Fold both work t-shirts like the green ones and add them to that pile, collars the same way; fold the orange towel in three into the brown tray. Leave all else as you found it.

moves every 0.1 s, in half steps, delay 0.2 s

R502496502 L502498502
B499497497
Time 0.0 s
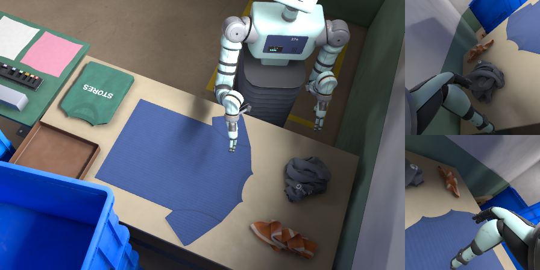C562 R552912460500600500499500400081t513490603i518589604m503590605e544920533 L652914491500600500501500600081t513510603i518411604m503410605e665931553

B498488491
L496496503 B495476482
R487500504 B492465473
B490455465
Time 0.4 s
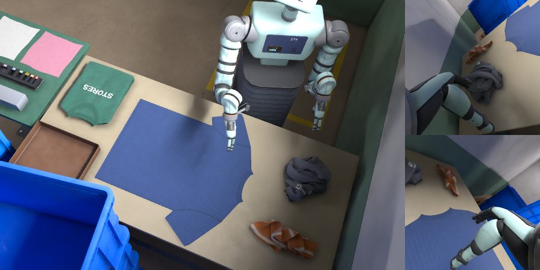C562 R548911462499600500497500400081t513490603i518589604m503590605e542920534 L649915491499600501503499600081t513510603i518411604m503410605e663931552

B488447459
B487442456
B486440453
B486439452
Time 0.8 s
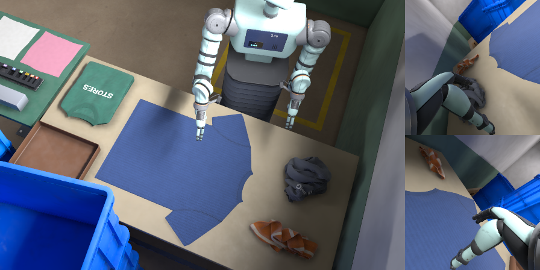C562 R512912476500600500486500401081t513490603i518589604m503590605e518920547 L615914493500600500514499599081t513510603i518411604m503410605e640931553

B486441453
B487444457
B488450462
B491458468
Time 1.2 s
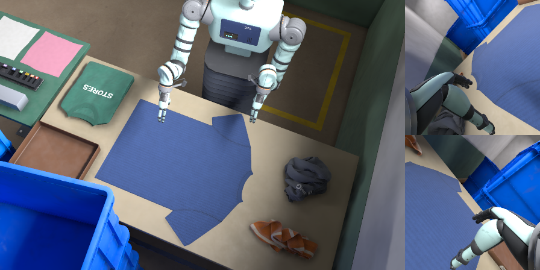C562 R471912499500600500472500404081t513490603i518589604m503590605e487920568 L575914501500600500528499596081t513510603i518411604m503410605e609931556

B493469475
B496480484
B498491493
hold
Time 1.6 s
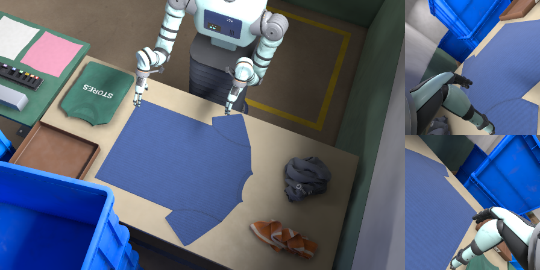C562 R446912517500600500463500407081t513490603i518589604m503590605e468920586 L551914510501600500537500593081t513510603i518411604m503410605e588931562

hold
hold
hold
hold
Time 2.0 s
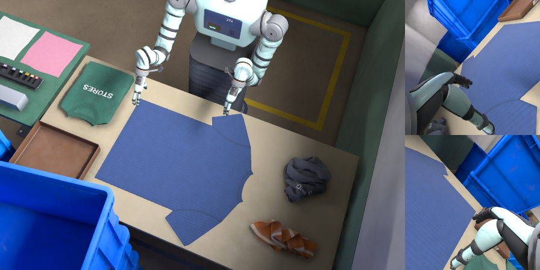C562 R446911517500600500462500407081t513490603i518589604m503590605e466920588 L551915509500600501538499593081t513510603i518411604m503410605e585931562

hold
hold
hold
R501508506t500502501i500498501m500498500e484504518 L508508503t500498501i500502501m500502500
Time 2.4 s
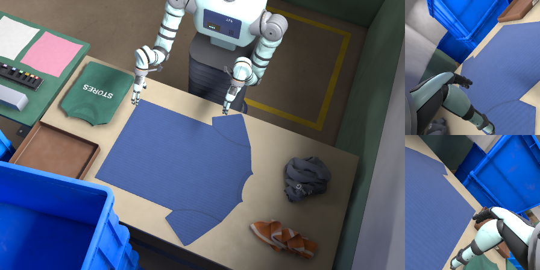C562 R445912518500600500462500407081t513490603i518589604m503590605e465920589 L550914510500600500538500593081t513510603i518411604m503410605e585931562

R500522516t500507501i500493501m500492500e471508539 L511522507t500493501i500507501m500508500
R497538524t500511501i500489501m500488500e478516550 L515536510t500489501i500511501m500512500e603506482
R496550530t500513500i500488500m500488500e491522555 L521546513t500487500i500512500m500512500e617500486
R496556532t500512500i500489500m500488500 L525554513t500488500i500511500m500512500e601500510
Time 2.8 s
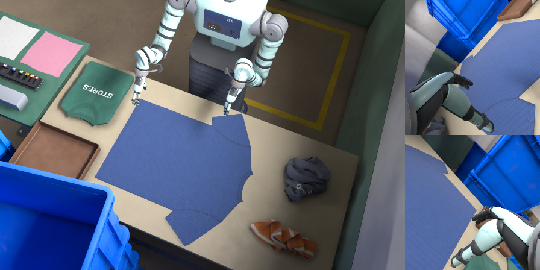C562 R445916520500600500462500407078t513494604i518584606m503585605e462921593 L551918511500600500537500593078t513506604i518416605m503415605e591932562

R496560532t500511500i500490500m500489500 L527556513t500489500i500510500m500511500
R496562534t500509500i500494500m500496500 L525558513t500491500i500506500m500504500
R496562536t500503500i500499500m500499500 L525558513t500497500i500501500m500501500
R494562535t500503500i500498500m500499500 L525558513t500497500i500502500m500501500
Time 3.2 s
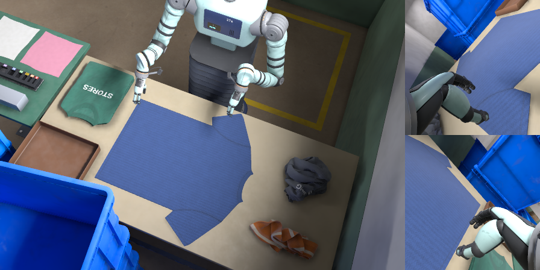C562 R444929526500600500463500407050t513508605i518570606m503570605e461926606 L556931513501600500537500593050t513492605i518430606m504430605e614931563

R494562534t501512498i500492499m500494499 L525556513t500488498i500508499m500506499
R496558532t499500500i500498500m500498500 L523554513500500502500t499500500i500502500m500502500
R496554530t500498500m500499500 L521550513t500502500m500501500
R497542524 L517540510
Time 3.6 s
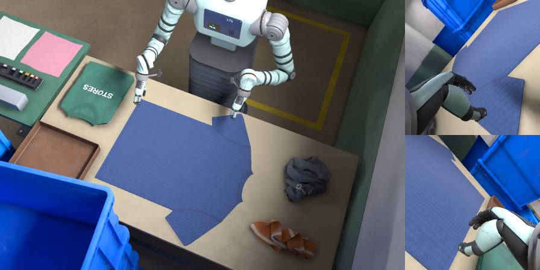C562 R443943534500600500463500407038t513516604i518565605m504567605e462929620 L562944516500600500537500593038t513484604i518435605m504433605e629928570

R498528516 L511526507e523488507
R499512510 L505512505
R500502504t500499500
hold
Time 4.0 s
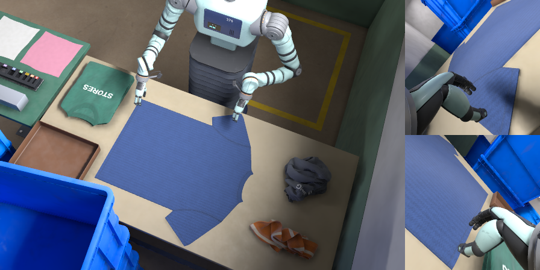C562 R442952538500600500463500407043t513512604i518567605m503568605e464930628 L565952518500600500538500593043t513488604i518433605m504432605e637925574

hold
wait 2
R502494502 L500494502
hold
R502494502
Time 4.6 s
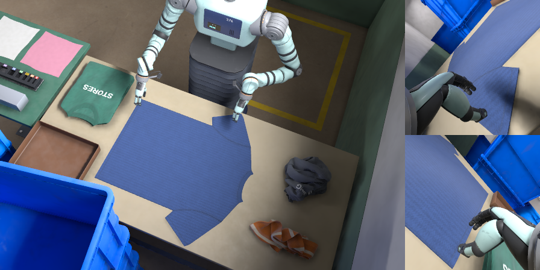C562 R442952538500600500463500407044t513511604i518567605m503568605e464930629 L565952518500600500537500593043t513488604i518433605m504432605e637925574

L502496502
hold
hold
R500500502 L500500502
R500504502 L500504502
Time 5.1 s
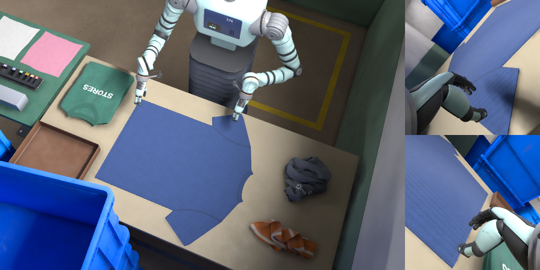C562 R442952538500600500463500407044t513511604i518567605m503568605e464930629 L565952518500600500537500593043t513488604i518433605m504432605e637925574

R500508504 L500508504
R498508504 L500508504
R498508504 L500508504
R500508504 L500508504
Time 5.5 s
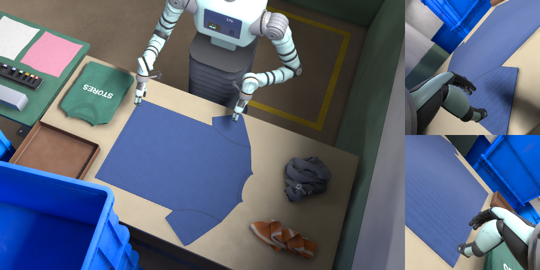C562 R442953539500600500463500407044t513511604i518567605m503568605e464930629 L565953518500600500537500593043t513488604i518433605m504432605e637925575

R500508504 L500508502
R500508504 L502508502
R500508504 L501506504
R500506504 L500506504
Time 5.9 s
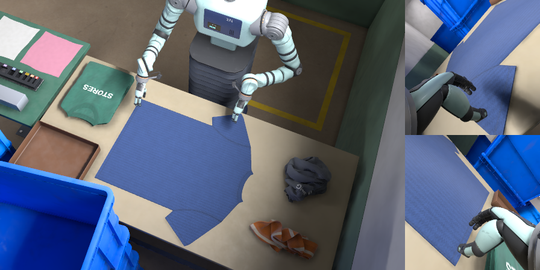C562 R442956539500600500463500407044t513511604i518567605m503568605e464930630 L564956519500600500537500593043t513488604i518433605m504432605e638925575

R500506504 L500508502
R500508504 L500508502
R498508504 L500508504
R498508504 L500508504
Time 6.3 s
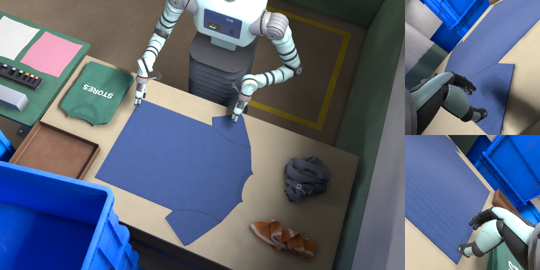C562 R441958540500600500463500407044t513511604i518567605m503568605e464930631 L564958519500600500537500593043t513488604i518433605m504432605e638925576

R500508504 L500508502
R500508504 L500506502
R498508504 L500506504
R498506504 L500508504
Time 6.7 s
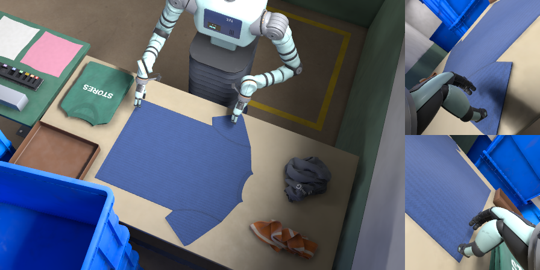C562 R441960540500600500463500407044t513511604i518567605m503568605e464930632 L564960519500600500537500593043t513488604i518433605m504432605e638925576

R500506504 L500508504
R500508504 L500508504
R500508504 L500508502
R500506502 L500506502
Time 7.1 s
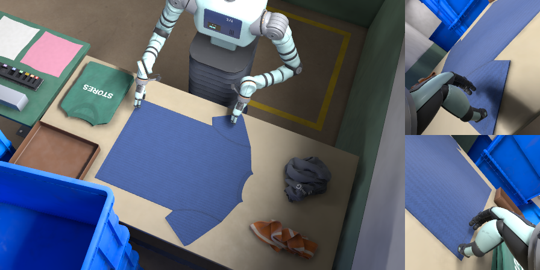C562 R441963541500600500463500407044t513511604i518567605m503568605e464930633 L564963520500600500537500593043t513488604i518433605m504432605e638925577

hold
hold
hold
R500498502
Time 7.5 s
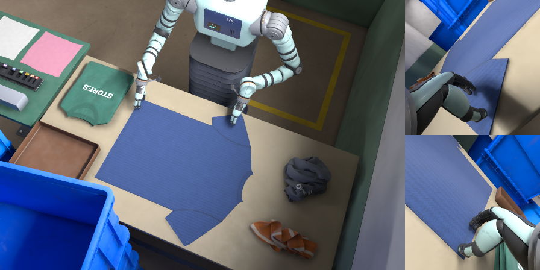C562 R440964541500600500463500407044t513511604i518567605m503568605e465930634 L564964520500600500537500593043t513488604i518433605m504432605e638925577

R500500502 L502500502
R500502502 L502502502
R502502502 L500504500
R502502500 L500504500
R500504500 L500502500
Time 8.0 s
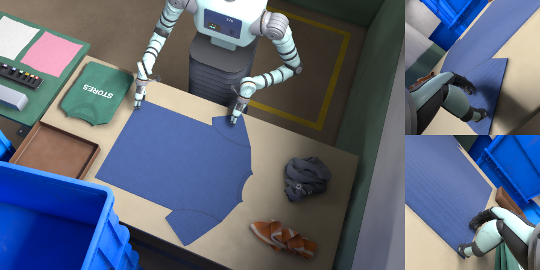C562 R440965541500600500463500407044t513511604i518567605m503568605e465930634 L564965520500600500537500593043t513488604i518433605m504432605e638925578

R500504500 L502502502
L502502502
R502500502 L500502500
R502502502 L500502500
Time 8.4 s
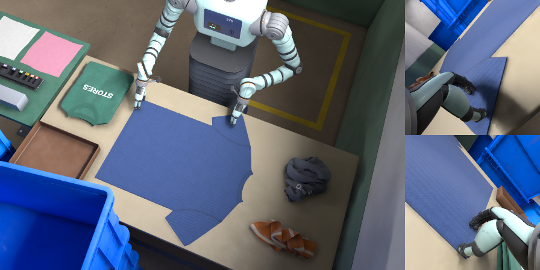C562 R440967541500600500463500407044t513511604i518567605m503568605e465930634 L564966520500600500537500593043t513488604i518433605m504432605e638925578

L502502500
hold
hold
hold
L500500500t500501500
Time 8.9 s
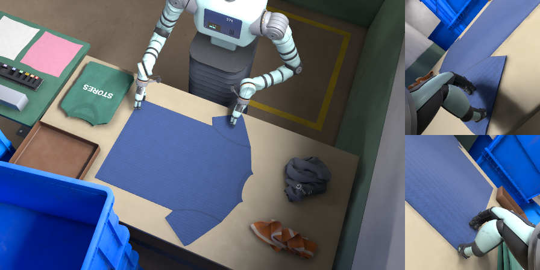C562 R440967541500600500463500407044t513511604i518568605m503568605e465930634 L564967520500600500537500593043t513488604i518433605m504432605e638925578

R500502500 L500502500
Lt499501500
L500502502
hold
L500504500
Lm500500501
Rm500499501
Lt500501501
Li500499500
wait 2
Rt500503500i500497500m500497500 Lt500499500i500503500m500503500
Rt500505500i500495500m500495500 Lt500496500i500505500m500505500
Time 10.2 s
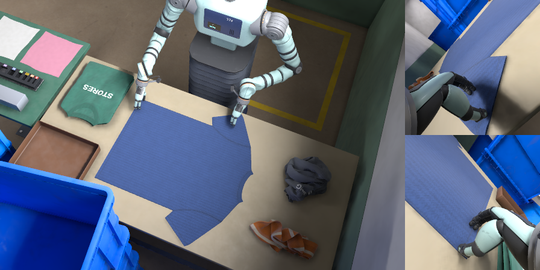C562 R440967541500600499463499407044t513511604i518567605m503567605e465930634 L564967520500600500537500593043t513489605i518432605m504433605e638925578

Rm500495500
Rt500504500i500495500m500495500 L502502502t500495500i500505500m500505500
Rt500504500i500495500m500495500 Li500505500m500505500
R502504502t500504500i500495500m500495500 L500504500t500494499i500505500m500505500
Rt500504500i500494500m500495500 Li500505500m500505500
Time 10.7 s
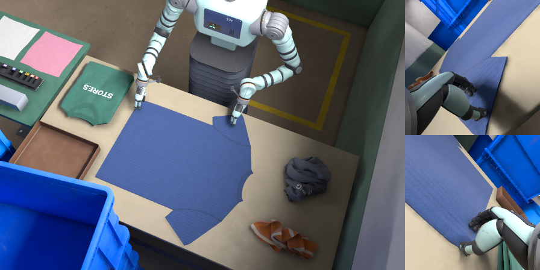C562 R440967541500600499463499407034t513516604i518563605m503562605e465930634 L564967520500600500537500593036t513486605i518437605m504438605e638925578

R500502502t500504500i500494500m500495500 Lt500494500i500505500m500505500
Rt500504500i500494500m500495500 Li500506500m500505500
Rt500504500i500494500m500495500 Lt500496500i500506500m500505500
Rt500504500i500494500m500495500 Lt500494500i500506500m500505500
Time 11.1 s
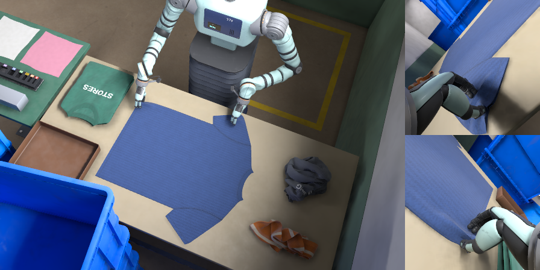C562 R440967541500600499463499407024t513520604i518557606m504557605e465930634 L564967520500600500537500593026t513482605i518443606m504443605e638925578

R500504500t500504500i500494500m500495500 Lt500494500i500506500m500505500
Rt500504500i500494500m500495500 Lt500494500i500506500m500505500
Rt500505500i500494500m500495500 Lt500494500i500506500m500505500
Rt499505500i500494500m500495500 Lt500494500i500507500m500505500
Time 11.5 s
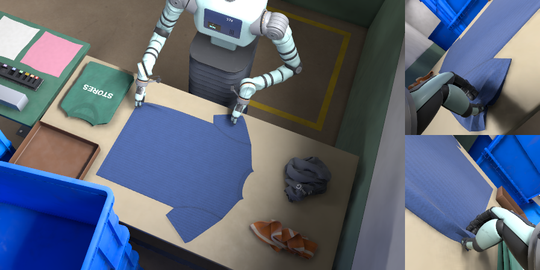C562 R440967541500600499463499407014t513524605i518550606m504551605e465930634 L564967520500600500537500593016t512477605i518449606m504449605e638925578

R502502502t499505500i500493499m500495500 Lt500494500i500507500m500505500
Rt500506500i500493499m500495500 L500504500t500493500i500508499m500505500
R500504500t500507499i500493498m500495500 Lt500493500i500507498m500506500
Rt500508499i500494498m500495500 Lt500497499m500506500
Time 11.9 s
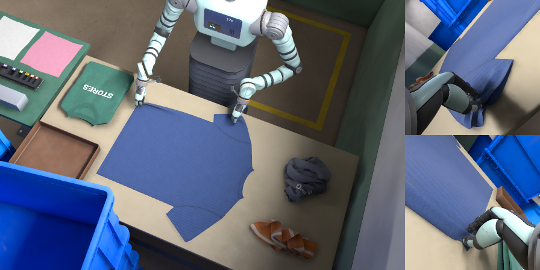C562 R440967541500600500463500407004t513528605i518544606m504545605e465930634 L564967520500600500537500593004t512472605i518456606m504455606e638925578

Rt500504499m500495500 Lm500506500
Rt500505499i499499500m500498500 L500504500t501488496i499506497m500503498
Rt501517495i498492497m500496498 Lt502476492i498513494m500505496
R500504502t503528489i498485493m501493496 Lt504466485i497519490m501508494
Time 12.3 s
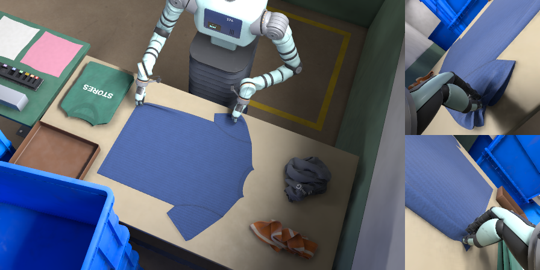C562 R440967541500600500463500407002t512528606i518542605m503542606e465930634 L564967520500600500537500593001t512472605i518459605m503459606e638925578

Rt504535483i498479489m501490494 Lt504465483i497521489m501509494
hold
R500502500
hold
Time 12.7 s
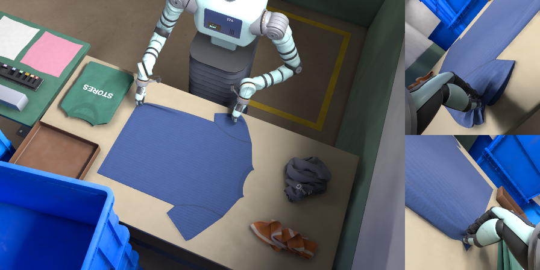C562 R441967541500600500463500407000t512529606i517541605m503542606e465930634 L564967521500600500537500593000t512470605i518458605m504459605e638925578

hold
R500504500 L500504500
hold
hold
R498502500 L500504498
hold
R500504500
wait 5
R500502500
hold
hold
R500504500
hold
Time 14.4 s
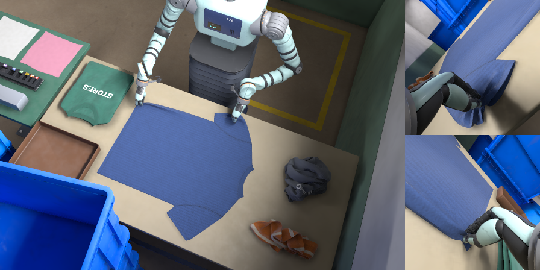C562 R441967541500600500463500407000t512529605i518541605m503542605e465930634 L564967520500600500537500593000t513470605i518458605m505459605e638925578

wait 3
R498498500 L500496500
R498492500 L500488500
R500486500 L500480498
R500480500m502489494 L500472500498500500500
R500478502 L500470502
R500478502500502500500 L500470502
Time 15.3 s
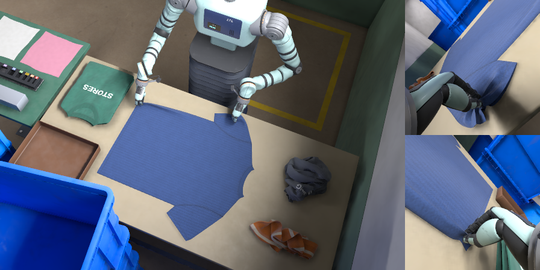C562 R440966541500600500463500407000t512529605i518541605m502542606e465930634 L564965520500600500537500593000t513470605i518458605m505459605e638925578

R500480502 L500474500
R500484500500500498500 L500480500500500498500
hold
hold
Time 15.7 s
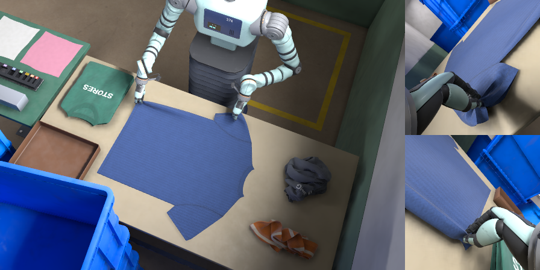C562 R440961541500600500462500408000t512529605i518541605m502542606e464930633 L564959520500600499537501593000t513470605i518458605m505459605e637926578

hold
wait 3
B499500500
B492500500
L502496502 B479500500
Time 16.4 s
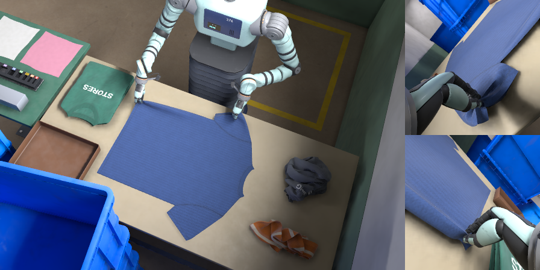C562 R440961541501600500462501407000t512529605i518541605m502542606e464930633 L564958520501600500537500593000t513470605i518458605m505459605e636926578

B465500501
B453499502
B445499502
B443500501
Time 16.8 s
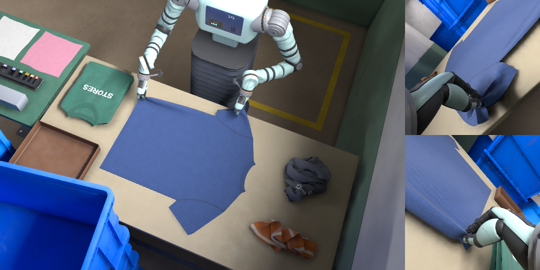C562 R444961550501600501462501407000t512529605i518541605m502542606e467930641 L568958529501600500537499593000t513470605i518458605m505459605e640926586

B446500501
B452500501
B462500501
B475500501
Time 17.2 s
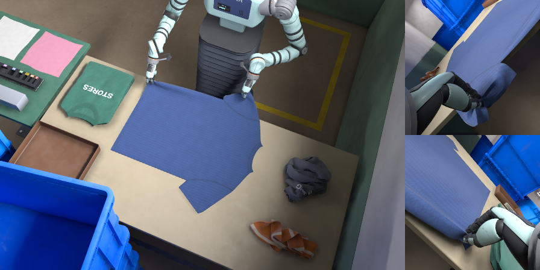C562 R454960575501600500463500407000t512529605i518541605m502542606e476930663 L578958554501600499537501593000t513470605i518458605m505459605e649926609

hold
hold
hold
hold
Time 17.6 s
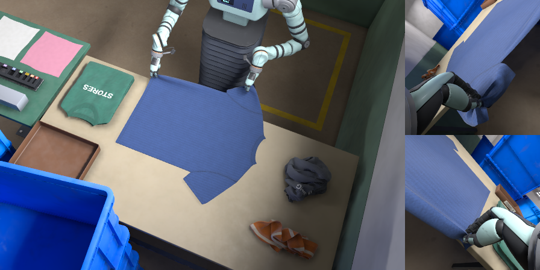C562 R458960583501600500463500407000t512529605i518541605m502542606e480930674 L581958563501600499537501593000t513470605i518458605m505459605e653926620

hold
hold
R501494506
hold
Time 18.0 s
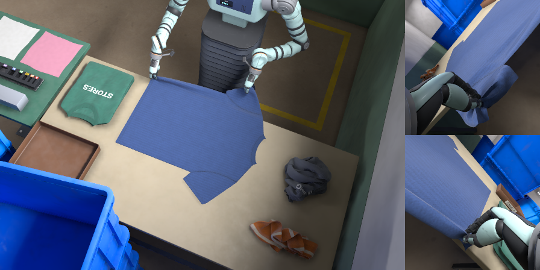C562 R457961581501600500463501407000t512529605i518541605m502542606e480930673 L581958561501600500537500593000t513470605i518458605m505459605e653926619

hold
hold
hold
hold
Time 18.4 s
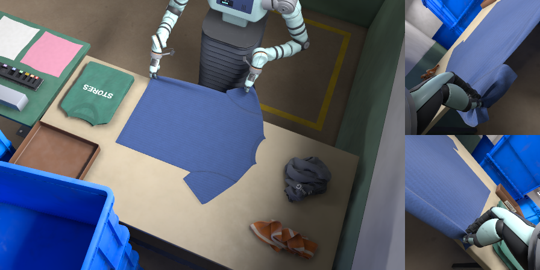C562 R457961581501600500463501407000t512529605i518541605m502542606e480930674 L581958561501600500537500593000t513470605i518458605m505459605e653926620

hold
hold
R500496500 L499488496
R500494500502500500500 L497478492
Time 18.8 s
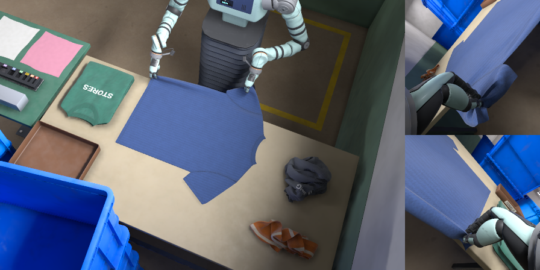C562 R457961582501600500463500407000t512529605i518541605m502542606e480930674 L581958561501600500537500593000t513470605i518458605m505459605e653926619

R498494498 L494470487
R498494498502500498500 L490464483
R497492496504500499500 L489458478
R497490494504500499500 L487454472500502502500
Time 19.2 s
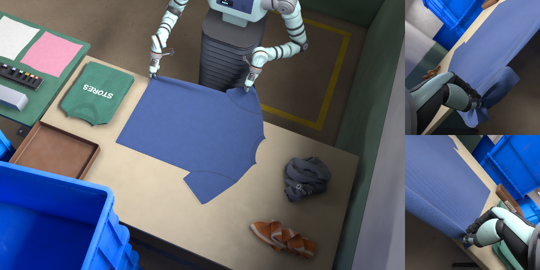C562 R457960581501600501463502407000t512529605i518541605m502542606e480930673 L580953559501600500537500593000t513470605i518458605m505459605e651927618

R495490491506500499500 L484454464502502500500
R495488489506500497500 L483454456e458504445
R494486485508502497500 L478452449504500499500e453500436
R492484481511500495500 L477454443506500499500e444496433
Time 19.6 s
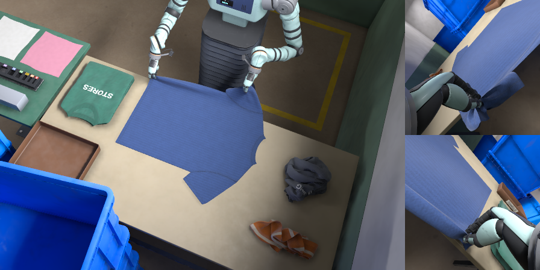C562 R456959579502600505463506407000t512529605i518541605m502542606e478930669 L577944552501600501537499593000t513470605i518458605m505459605e644929610

R491486479513500496500 L475462439506500497500
R491488479513500496500 L474472436506500497500
R493492479513500496500 L474482436506500499500
R493496479513500496500 L474492434504500499500
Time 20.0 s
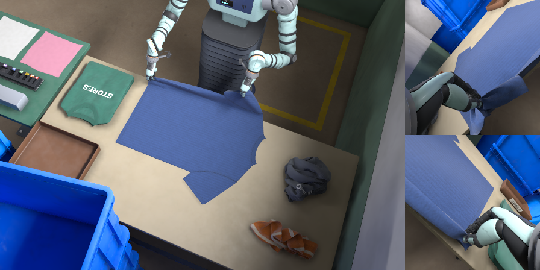C562 R454956575506599514463515408000t512529605i518541605m502542605e476928661 L571936538502600506538494592000t513470605i518458605m505459605e633928596

R493496479511500495500 L474496434504500497500
R493496479511500495500 L472496432506500497500
R492498481511500495500 L472500432506500499500
R494500481511500495500 L474504434504500499500
